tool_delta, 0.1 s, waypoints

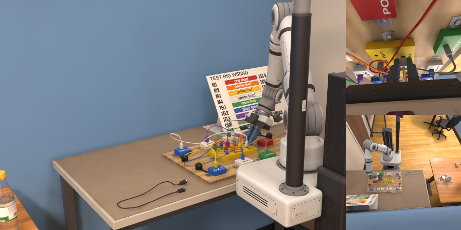R 291 696 1854, -47 83 -29, 52 0 -85, 14. Base. Camera 1576, -1 29 96, 100 3 0

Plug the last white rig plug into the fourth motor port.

R507500510500502499486 B500500500
